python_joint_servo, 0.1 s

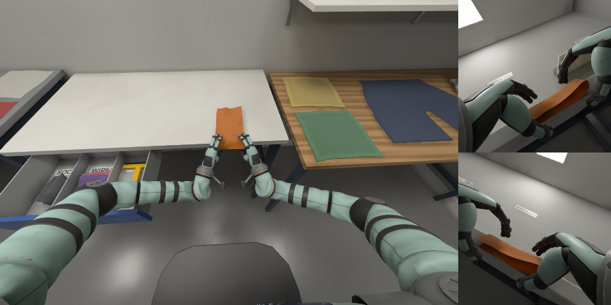R joints 39 38 -69 89 -72 -67 161, 549 -76 813, 85 43 -29, 33 0 95, 58, tips 13 4 104, 17 75 105, 3 75 105. L joints 56 30 -90 84 -47 -88 165, 550 7 812, 86 -42 -29, -32 0 -95, 59, tips 13 -4 104, 18 -75 105, 3 -75 105. Torso joints 203. Base. Head -3 45. Camera 163 -5 1312, 57 -4 -82, -5 -100 1
right.servo_j([0.681, 0.658, -1.197, 1.560, -1.256, -1.173, 2.807])
right.gripper.move(0.058)
right.move_thumb(0.013, 0.004, 0.104)
right.move_index(0.017, 0.075, 0.105)
right.move_middle(0.003, 0.075, 0.105)
left.servo_j([0.981, 0.515, -1.578, 1.461, -0.817, -1.544, 2.871])
left.gripper.move(0.059)
left.move_thumb(0.013, -0.004, 0.104)
left.move_index(0.018, -0.075, 0.105)
left.move_middle(0.003, -0.075, 0.105)
torso.move(0.203)
base.move(0.000, 0.000, 0.000)
head.move(-0.052, 0.787)

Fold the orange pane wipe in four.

right.servo_j([0.680, 0.658, -1.197, 1.560, -1.255, -1.173, 2.806])
right.gripper.move(0.050)
right.move_thumb(0.013, 0.012, 0.104)
right.move_index(0.017, 0.071, 0.105)
right.move_middle(0.003, 0.073, 0.105)
left.servo_j([0.980, 0.515, -1.579, 1.462, -0.817, -1.545, 2.870])
left.gripper.move(0.049)
left.move_thumb(0.013, -0.012, 0.104)
left.move_index(0.018, -0.070, 0.105)
left.move_middle(0.003, -0.072, 0.105)
